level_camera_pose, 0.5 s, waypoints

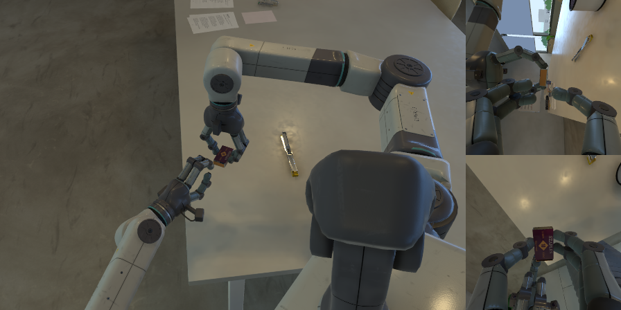R -17 699 646, 0 100 0, 93 0 -38, 26, tips 0 -22 145, 12 22 147, -12 22 146. L -52 708 601, 62 0 79, 0 100 0, 24, tips 0 21 129, 12 -23 130, -12 -17 130. Camera 905, 0 74 67, 100 -1 0
R496675411500600500593500462026t500500500i500500500m500500500 L487677400562500579500600500024t500500500i500500500m500500500

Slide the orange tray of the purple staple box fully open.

R496675411500600500579500439012t500506499i500495499m500495499 L490677403562500579501600499020t500498499i500503500m500499500
